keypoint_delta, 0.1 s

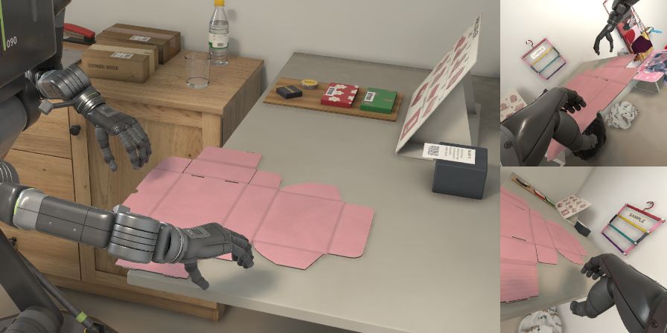R -23 793 1138, 33 91 24, 74 -41 53, 60, tips 15 9 124, 21 84 125, 4 84 125, -12 85 122, -27 87 109. L -246 791 1528, 31 92 -23, -76 38 53, 60, tips 15 -9 124, 21 -84 125, 4 -84 125, -12 -85 122, -27 -87 109. Base. Camera 1680, 2 46 89, 100 -4 0

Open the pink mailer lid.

R499501499504498503497501498t500499500r500500500l500501500 L483502495501502500505495494t500501500i500500500m500499500r500500500l500499500 B500500500
